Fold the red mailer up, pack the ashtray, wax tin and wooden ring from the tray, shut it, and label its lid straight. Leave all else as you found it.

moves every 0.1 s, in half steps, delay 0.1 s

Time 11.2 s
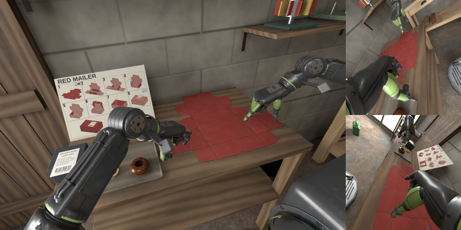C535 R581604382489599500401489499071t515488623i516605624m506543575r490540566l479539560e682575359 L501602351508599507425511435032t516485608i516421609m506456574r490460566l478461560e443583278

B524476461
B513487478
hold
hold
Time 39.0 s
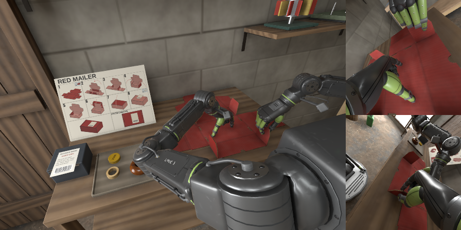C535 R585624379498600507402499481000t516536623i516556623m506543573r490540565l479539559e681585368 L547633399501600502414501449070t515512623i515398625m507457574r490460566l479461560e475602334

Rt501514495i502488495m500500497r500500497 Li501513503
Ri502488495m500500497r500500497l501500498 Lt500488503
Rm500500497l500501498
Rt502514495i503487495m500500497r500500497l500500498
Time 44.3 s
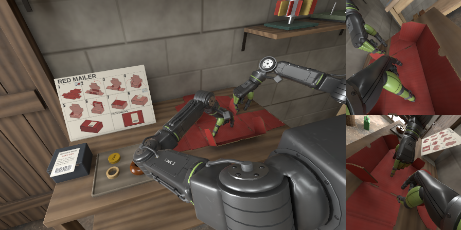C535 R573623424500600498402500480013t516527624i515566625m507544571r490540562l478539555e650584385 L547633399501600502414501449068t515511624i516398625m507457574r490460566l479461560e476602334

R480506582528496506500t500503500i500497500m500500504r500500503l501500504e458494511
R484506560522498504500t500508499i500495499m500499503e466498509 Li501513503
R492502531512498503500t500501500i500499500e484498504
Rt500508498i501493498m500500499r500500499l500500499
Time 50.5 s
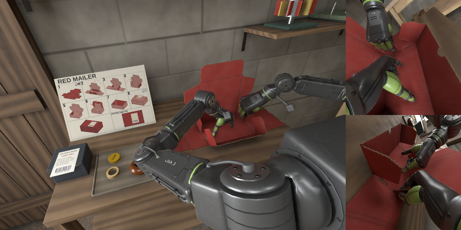C535 R576629414490592538402499478000t514539623i519551624m507545562r490543556l478542551e671589375 L547633399500600502414501449068t514511623i515398625m507457574r490460566l479461560e476602334

L497520497t501494501i501507502
L497498497t501490503i501509503m500500499r500500499l500500499
L499476498t501484504i501518503m500500497r500500497l501500497
L498456499t501479503i501524502
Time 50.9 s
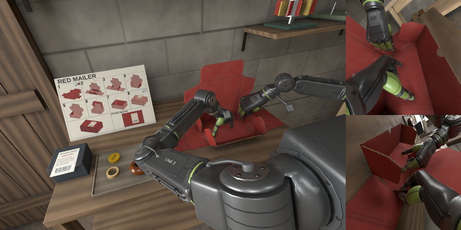C535 R575629414490592538403499478000t514539623i519551624m507545561r490543556l478542551e671589375 L547631398499600500414499449056t515503626i516407627m507456573r490460565l478461559e476601335

L499446502t500483502i500517500m500500497r500500497l501499497
L498444501t500489501i500509499m500500497r500500497l501499497
L496450501t499513497i499486497m500500503r500500503l500500503e493470509
R501524502 L490458499501500498500
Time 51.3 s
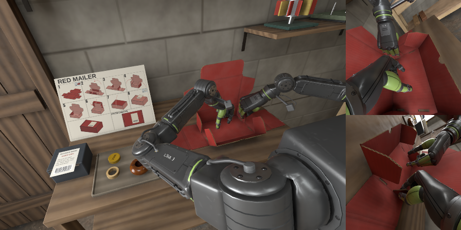C535 R575629414490592538403499478000t515539623i519551624m507545561r490543556l478542551e671589375 L546620398499600500414499449034t515488628i516422627m507457570r490460562l479461556e475595337

L484466498501502496500t499507497i499490498r500499503
L477474494502502492500t500498498r500500501
L472482490504502493500t500493499i500504500
L468490489505502491500t500499500i500506500
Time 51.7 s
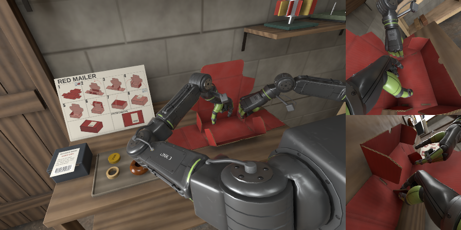C535 R575629414490592538403499478000t514539623i519551624m507545561r490543556l478542551e671589375 L542614396503600502413504450045t515495624i515412625m507456574r490460566l479461559e471593334

L466492489505504489500t501493501i501512500m500500498r500500498l500500498
L464494488505504489500t500497500i500502500m499500500r500500501l501500500
L462498487505504489500t500491500i500505500m500500499r500500499l500500499
L462498487505502489500t500499500i500501500m500500501r500500501l500500501
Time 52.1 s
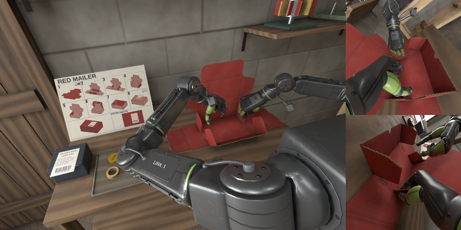C535 R575629414490592538403499478000t514539623i519551624m507545561r490543556l478542551e671589375 L535612394512599507413513453037t515489625i515419625m506456573r490460566l479461559e465595326

L462496486505502489500t500497500i500505500m500500501
L464498486505504491500t500497500
L471500486505504491500t500491500i500505500
L478504482502502492500t500496500i500504500
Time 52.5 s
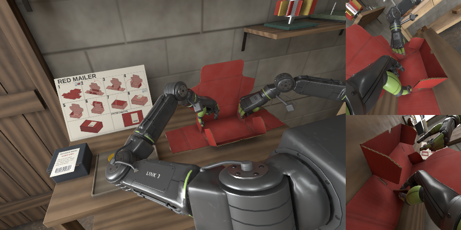C535 R575629414490592538403499478000t514539623i519551624m507545561r490543556l478542551e671589375 L528612390519598510413522456029t515485625i515424625m506457574r490460566l478461559e460597318

L487510478502502494500t500496500i500505500
L495514474t500496500i500505500
L502518471t500495500i500505500
L506520471t500495500i500505500
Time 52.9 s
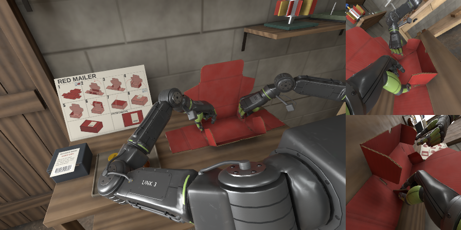C535 R575629414490592538403499478000t514539623i519551624m507545561r490543556l478542551e671589375 L526614384522597511413524457021t515479625i515430626m506457574r490460566l478461559e458599311

L507518473t500495500i500505500
L506514479t500495500i500505500
L503508488t500494500
Lt500497499i500503499
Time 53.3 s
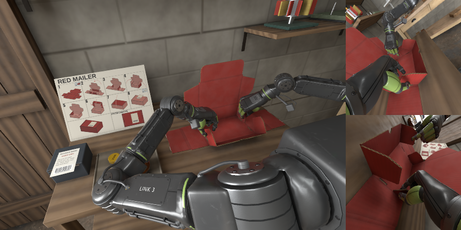C535 R575629414491592538402499478000t514539623i519551624m507545561r490543556l478542551e671589375 L527617379521597511413524456012t515473625i516435626m506457574r490460566l478461559e456600307

Lt501491498i501510498m500500498r500500499l501500499
Lt500497499i500504499m501500500r500499500l501500500
Lt500492498i500507498m500500498r500500499l500500499
Lt499502501i499498501m500500501r500500501l500500501
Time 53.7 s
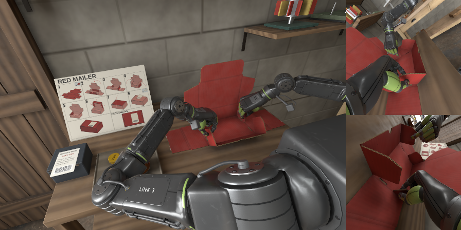C535 R575629414491592538402499478000t514539623i519551624m507545561r490543556l478542551e671589375 L527617379521597511413524456003t516467623i516441624m507457573r490460565l479461559e456600307

Lt500495499i501505499m500500499r500500499l500500499
Lt501489496i502511496m500500497r500500497l501500498
Lt502483494i503517493
Lt501490497i501509497m500500497r500500497l501499497
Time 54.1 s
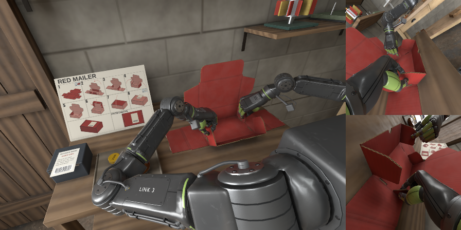C535 R575629414490592538402499478000t514539623i519551624m507545561r490543556l478542551e671589375 L527618379521597511413524457000t516462622i517448622m506456570r490460563l479461557e456600307

Lt501488496i502510496m500500497r500500497
Lm500500497l500500498
Lt501487495i502512495m500500497r500500497l500500498
Lm500500497l500500498
Lm500500497r500499497l500499498
Lm500500497l500499498
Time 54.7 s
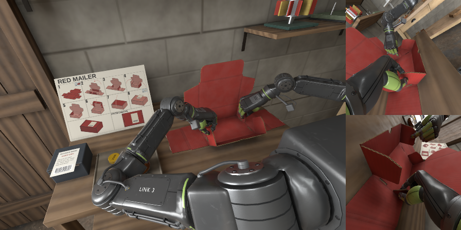C535 R575629414491592538402499478000t514539623i519551624m507545561r490543556l478542551e671589375 L527617379521597511413524457000t515461622i517448623m507456565r490459558l479460553e456600307

Li502513495m500499498
Lr499499499l500499499
Lt502486495m500499499l500499499
hold
L501502504t502485495i502513494r500499499
L500504506
hold
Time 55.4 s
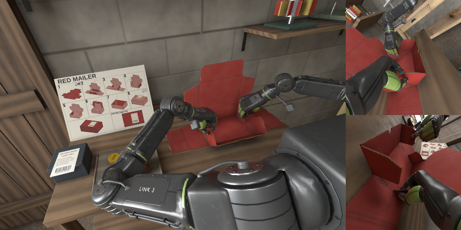C535 R575629414491592538402499478000t514539623i519551624m507545561r490543556l478542551e671589375 L527617380522597511413524457000t515461623i517448624m507455563r490458556l478458551e456600307

hold
L501504504
L499506512498500499500
L494510521495502496500
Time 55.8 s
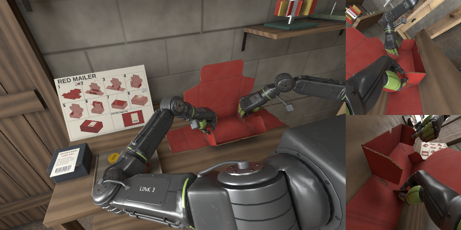C535 R575629414491592538402499478000t514539623i519551624m507545561r490543556l478542551e671589375 L527618380522597511413524457000t515461623i517448624m507455563r490458556l478458551e457600308

L493512527495502496500
L494514528494502498500i503515494r500499499
L493518527494500498500
L493520525494500498500
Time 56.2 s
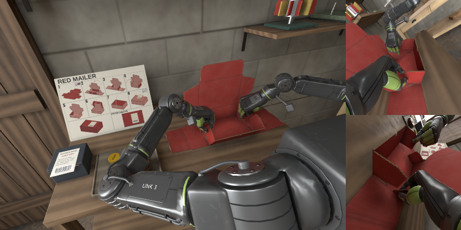C535 R575629414490592538402499478000t514539623i519551624m507545561r490543556l478542551e671589375 L526619385524597507413524457000t516460623i518448624m507455563r490457556l478458551e459601312

L494522523496502499500t501488495i500516492
L494526521496502499500
L495528519494502498500
L496528515494502498500t502488496i499516492
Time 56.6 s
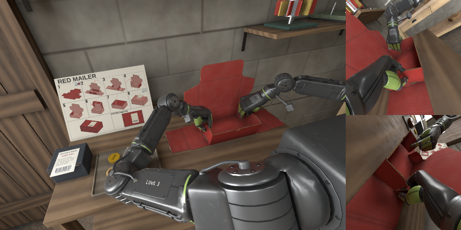C535 R575629414490592538402499478000t514539623i519551624m507545561r490543556l478542551e671589375 L525622390526597504413525456000t516459622i521448624m507455563r490457556l478458551e462603316

L497520510
hold
Lt505488495
hold
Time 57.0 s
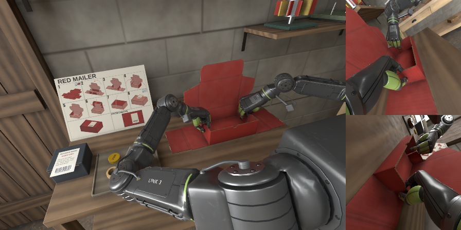C535 R575629414490592538403499478000t514539623i519551624m507545561r490543556l478542551e671589375 L524625392526596502413525457000t515459622i519448624m507455563r490457556l478458551e463603316

L500508500t505489496i501514493
L499514502t504491497i500513494
L499518502t505492498i500511495
L500522500t505493498i500510496
L499524502t505493498i501509497
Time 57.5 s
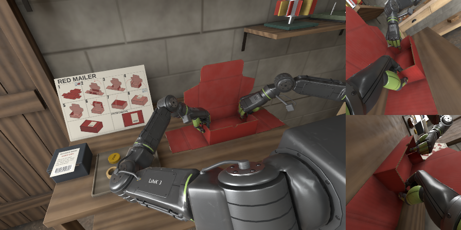C535 R575629414490592538402499478000t514539623i519551624m507545561r490543556l478542551e671589375 L524626392526596502413525457000t516460623i517447624m507455563r490457556l478458551e463604316

L499524502t504494498
L500524500i501509496
L500524500t502495498
L500524500t499494498i501508497
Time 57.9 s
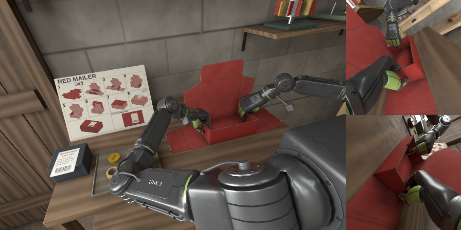C535 R575629414490592538402499478000t514539623i519551624m507545561r490543556l478542551e671589375 L524627392526596504413526457000t517460623i517447624m507455563r490457555l478458551e463604316

hold
hold
R501514502t501509497i500492497m500500501
R501504502t501500500i500499500
R501496502t500498500i500502500
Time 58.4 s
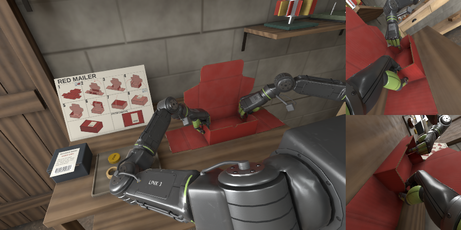C535 R576629414491592537403499478000t514539624i518552624m507545562r490543556l478542551e671589375 L524627392526596505413526457000t516461623i517447624m507455563r490457555l478458551e463604316

R501488502t501499500i501500500
R501480502t500498500i500501499m500500499
R499472502t500499500i500499499
R500458500t500495500i499506500m500499503r500499502l500499501
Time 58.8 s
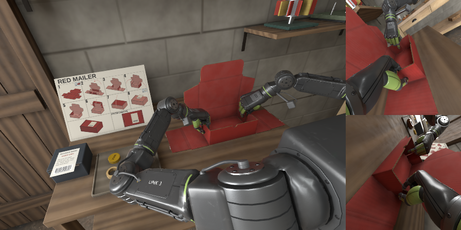C535 R576626414491593537403500478000t514536624i518554624m507545562r490543556l478542551e671587375 L524627392526596505413526457000t516461623i517447624m507455563r490457555l478458551e463604316

R501444498i498508501m500499506r500497503l501497503
R509440498497502503500t500496500i497509501r500499505l500498505
R518446501492502506500t501499501i498503501m500500506r500499503
R536464504485504510500m500500503r500500506l500500503
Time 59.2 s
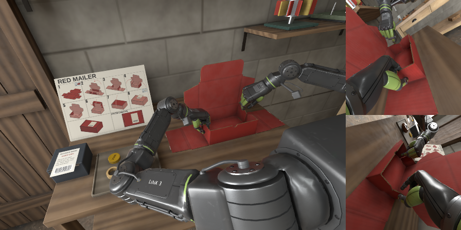C535 R578614414490593534402497479006t514532624i516563625m507544568r490541560l478539555e672583376 L524627392526596505413526457000t516461623i517447624m507455563r490457555l478458551e463604316

R552478508479506517500t501502500i500497500m500499506r500499506l501500505
R564488509474508520500t500506499i500495499r500499504l501500503
R568492510471510521500t500503500i500497500r500500502l500500503
R570494511473508524500t500506498i500495498l500500501
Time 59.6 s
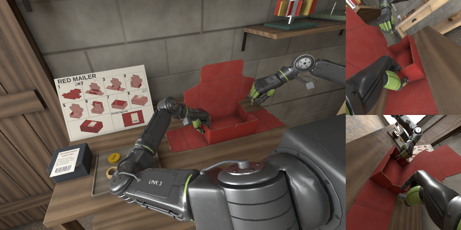C535 R590610415478596518403480487000t515536624i516559625m507543574r490540565l479539559e682583368 L524627392526596505413526457000t516461623i517447624m507455563r490457555l478458551e463604316

R572498511475508524500t500501501i500498501e542500460
R573504512476508527500t501504499i501495499l501500500 Le500500500
R573510514479506530500t500500501i500499501
R572518516485504533500t500505499i501495499 L497524497495500496500
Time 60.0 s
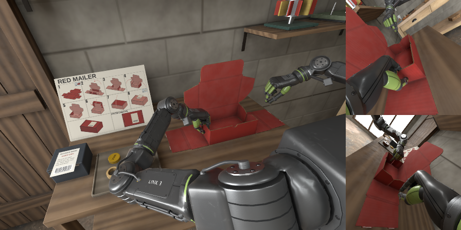C535 R605610417459591504409459497000t516539624i516555625m507543574r490540566l479539559e690584359 L524627392526596505413526457000t516461623i517447624m507455563r490457555l478458551e462603316

R572526516490504535500t499502501i500498501 L493524496496500493500
R568532517496504536500t499503500i500496500 L489524495495500488500
R564540518499504535500t500503501e502542478 L487524494497500487500
R550554514500502529500t501506498i501493498e489556487 L483524495497500487500
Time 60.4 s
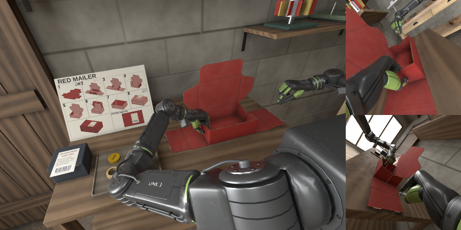C535 R620617420436577502423436502000t515540625i516553626m507543574r490540566l479539559e693590353 L524627392533594507415533458000t515460623i517447624m507455563r490457556l478458551e462605313

R533564509500502521500t501507498i501493498m500500497r500500497l500500497e477566492 L483524495497500487500
R515566506499500510500t501505498i501494498e472562496 L485524496497500487500
R501562502m500500497r500500497e471554498 L489524495494500490500
R496540501m500500497r500500497l500501498e480534499 L493524496493498494500
